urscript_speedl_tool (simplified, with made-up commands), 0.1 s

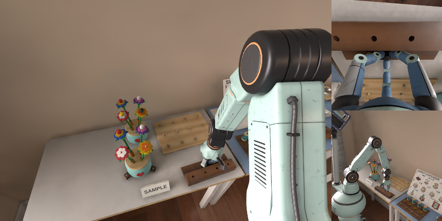R 199 711 351, 0 100 0, -98 0 20, 13, tips 0 -14 146, 13 8 146, -13 7 146. Base. Head -16 46. Camera 1533, 0 72 70, 100 0 0

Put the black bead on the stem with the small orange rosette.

speedl(in_tool([0.001, 0.000, -0.100, 0.00, 0.00, 0.00]), a=5)
rq_move(255)
set_thumb([0.000, 0.000, 0.000])
set_index([0.000, 0.000, 0.000])
set_middle([0.000, 0.000, 0.000])
set_base([0.000, 0.000, 0.00])
set_head([0.00, 0.00])
